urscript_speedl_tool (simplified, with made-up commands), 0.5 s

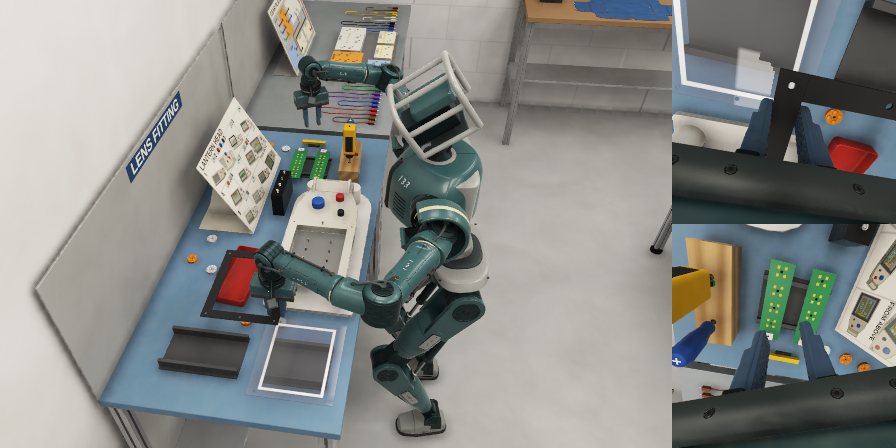R -105 1133 1743, 0 100 0, -96 0 -29, 32. L -182 1220 982, -1 100 1, -99 -1 16, 24. Base. Camera 1364, -1 68 73, 100 2 0

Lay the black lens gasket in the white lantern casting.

right: speedl(in_tool([0.000, 0.000, 0.000, 0.00, 0.00, 0.00]), a=5)
right: rq_move(182)
left: speedl(in_tool([-0.191, -0.135, -0.024, 0.00, 0.01, 0.00]), a=5)
left: rq_move(255)
set_base([0.000, 0.000, 0.000])
